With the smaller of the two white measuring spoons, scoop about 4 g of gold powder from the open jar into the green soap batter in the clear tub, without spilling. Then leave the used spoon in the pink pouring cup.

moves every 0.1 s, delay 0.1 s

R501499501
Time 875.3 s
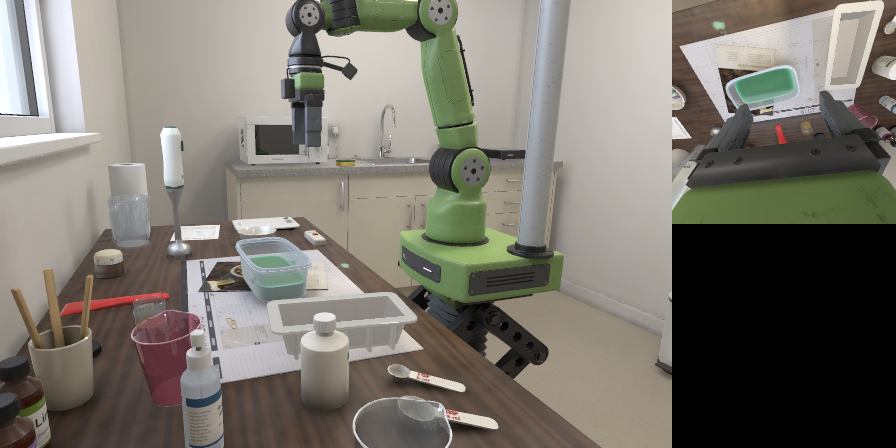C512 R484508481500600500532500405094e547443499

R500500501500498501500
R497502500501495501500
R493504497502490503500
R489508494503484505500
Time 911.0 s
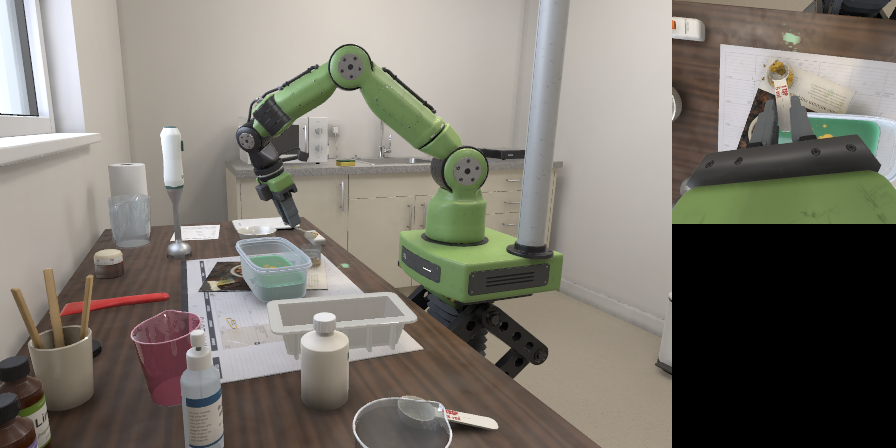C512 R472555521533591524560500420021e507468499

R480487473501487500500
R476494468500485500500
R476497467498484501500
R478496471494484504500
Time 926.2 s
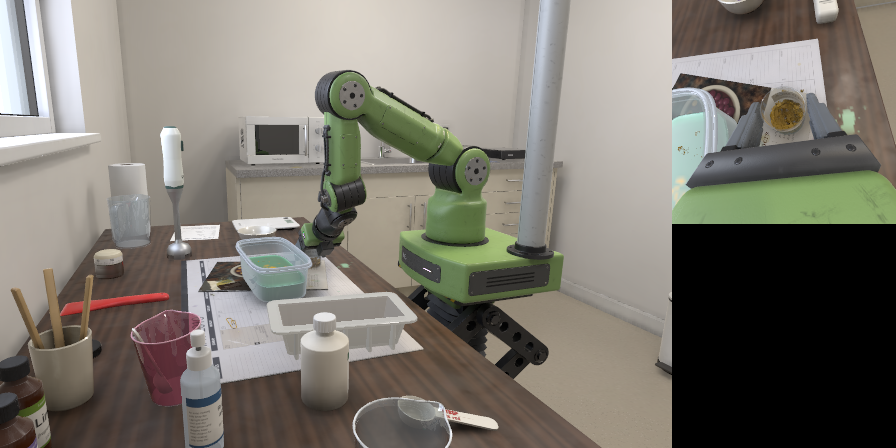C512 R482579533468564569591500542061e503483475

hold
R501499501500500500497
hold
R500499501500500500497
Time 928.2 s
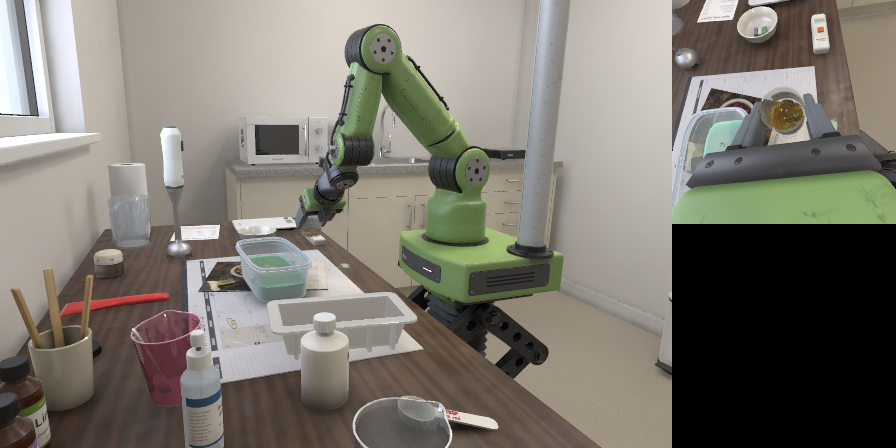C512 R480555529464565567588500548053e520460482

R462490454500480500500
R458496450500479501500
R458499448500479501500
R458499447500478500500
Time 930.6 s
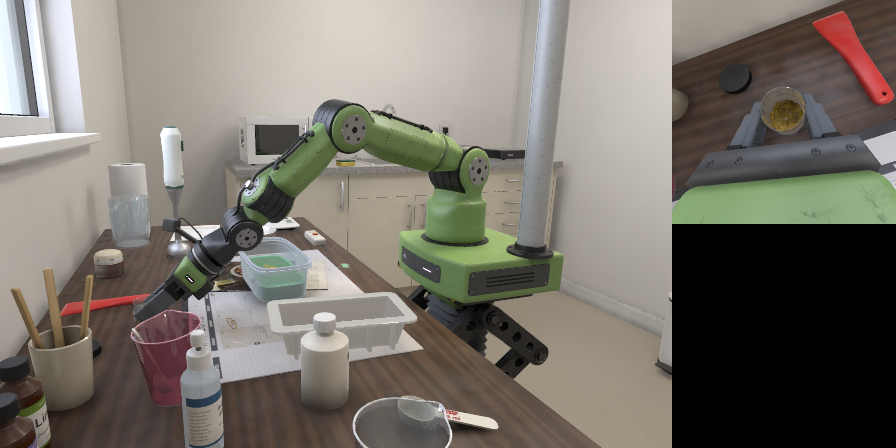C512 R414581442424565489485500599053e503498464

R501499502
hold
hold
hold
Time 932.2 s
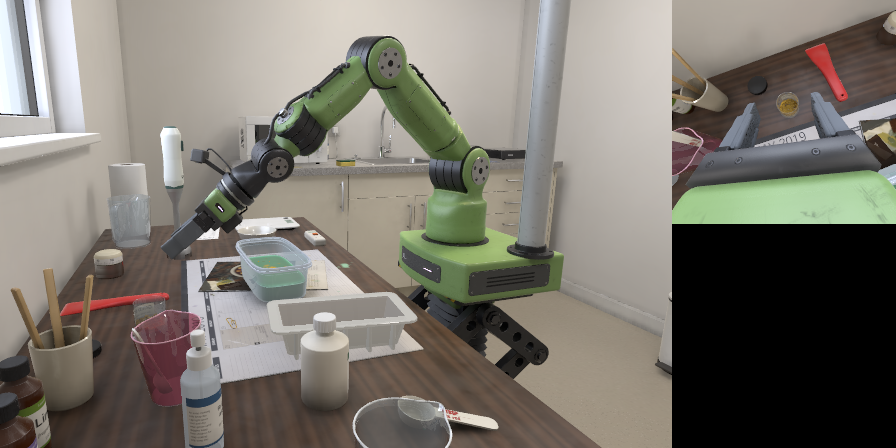C512 R427549444424564489485500599072e518470468

hold
hold
hold
hold
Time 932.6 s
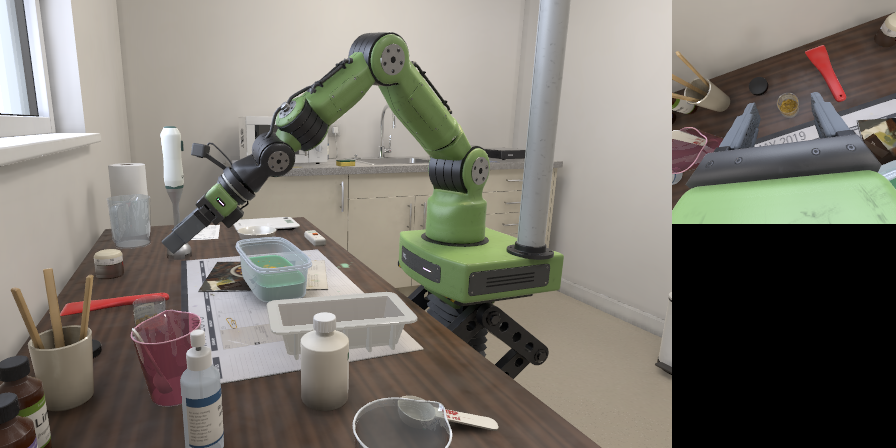C512 R428548444424564489485500599072e519468469

hold
hold
hold
hold
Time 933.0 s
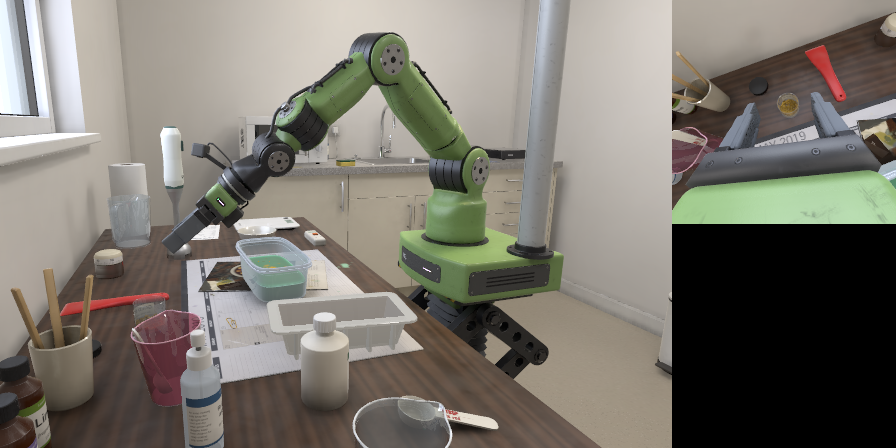C512 R428548444424564489485500599072e519468469

hold
hold
hold
hold
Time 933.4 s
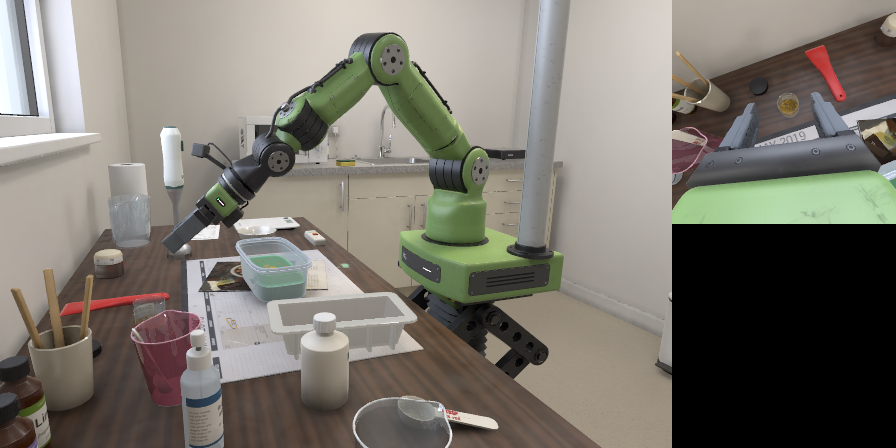C512 R428548444424564489485500599072e519468469

hold
hold
hold
hold
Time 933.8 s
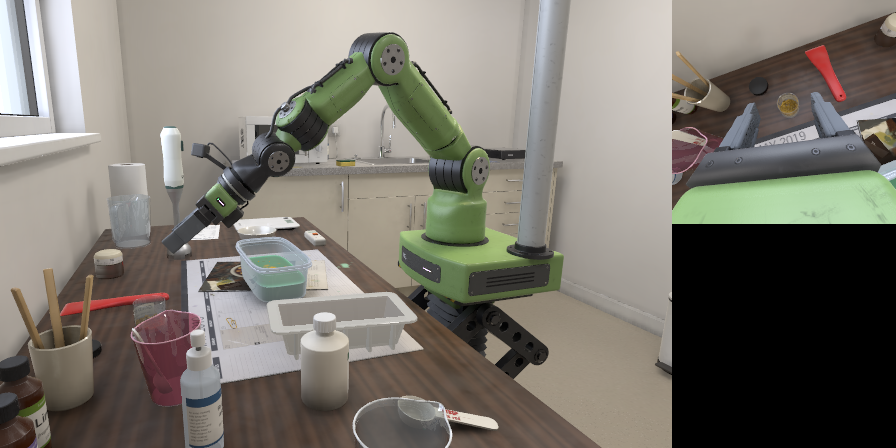C512 R428548444424564489485500599072e519468469

done
